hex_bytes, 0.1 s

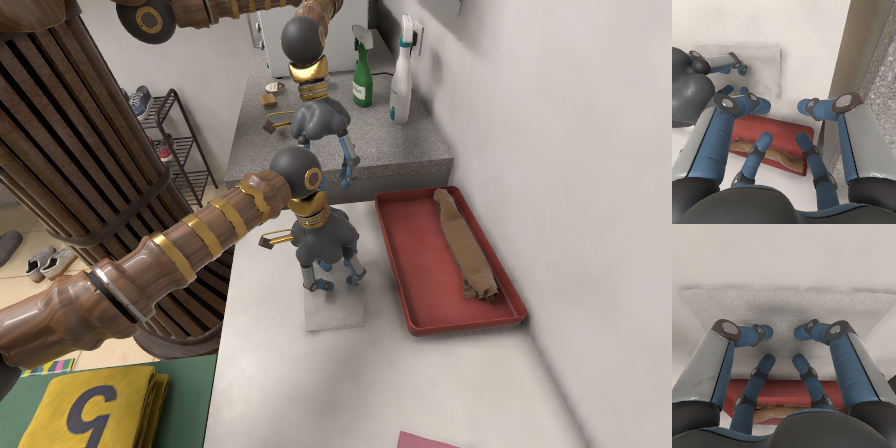R -24 575 385, 19 98 0, 62 -12 77, 48, tips 0 -35 180, 34 -1 179, 0 33 178, -33 0 179. L -32 460 563, 14 94 -31, -75 31 59, 59, tips 0 40 178, 40 0 179, 0 -39 179, -39 0 179. Base. Camera 1419, -4 74 68, 100 5 0

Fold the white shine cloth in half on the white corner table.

8068057F48067F180EBB6800800800800800800800800800800800800800800800800800800B18800800800800800800800800800800800800800800800
